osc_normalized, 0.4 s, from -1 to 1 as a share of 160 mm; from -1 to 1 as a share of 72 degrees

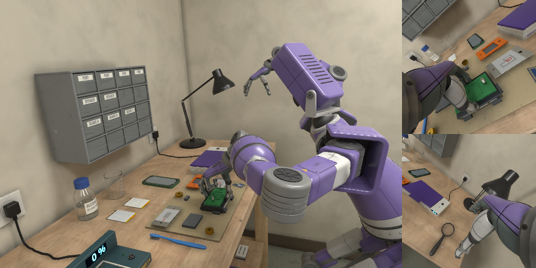R 377 -423 313, 0 0 -100, 100 0 0, 96, tips 15 -12 123, 21 106 124, 4 106 125, -13 107 122. L 468 175 47, 0 1 -100, -100 10 0, 57, tips 15 -12 125, 24 -83 126, 6 -84 125, -10 -43 56. Base. Camera 248 986 497, 30 -92 -26, -96 -29 -8

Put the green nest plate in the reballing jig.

[0.000, 0.000, 0.000, 0.000, 0.000, 0.000, -1.00, 0.000, 0.000, 0.000, 0.000, 0.000, 0.000, 0.000, 0.000, 0.000, 0.000, 0.000, 0.000, 0.000, 0.000, 0.000, 0.000, 0.000, 0.000, -0.43, 0.000, 0.014, 0.000, 0.000, 0.000, -0.003, 0.000, -0.025, -0.001, 0.000, 0.010, 0.045, 0.000, 0.000, 0.000]
